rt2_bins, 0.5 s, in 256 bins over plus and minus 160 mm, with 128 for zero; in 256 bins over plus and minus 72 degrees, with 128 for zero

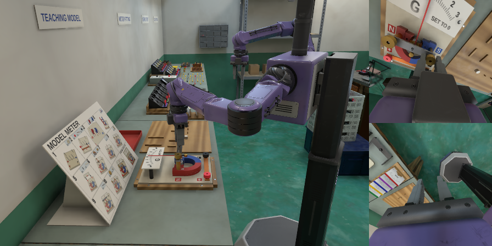R 420 -245 244, 0 0 -100, -97 -22 0, 35. L 371 417 108, 0 0 -100, 74 -68 0, 26. Base. Camera -219 1217 558, 54 -77 -35, -82 -57 -2

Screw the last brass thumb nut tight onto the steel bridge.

0 128 128 128 128 128 128 161 127 128 127 128 128 99 212 128 128 128
